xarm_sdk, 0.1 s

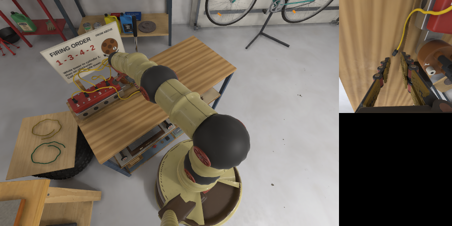R 677 -73 147, 13 -23 -96, 98 19 9, 26. Base. Camera 30 152 957, 37 -30 -88, -62 -79 0
arm.set_servo_cartesian([677.1, -72.6, 147.3, 174.7, 14.5, 99.6])
arm.set_gripper_position(170)
base.move(0.0, 0.0, 0.0)

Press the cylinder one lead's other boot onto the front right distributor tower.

arm.set_servo_cartesian([678.5, -91.0, 138.9, 171.9, 8.4, 87.1])
base.move(-0.1, 0.1, 0.0)
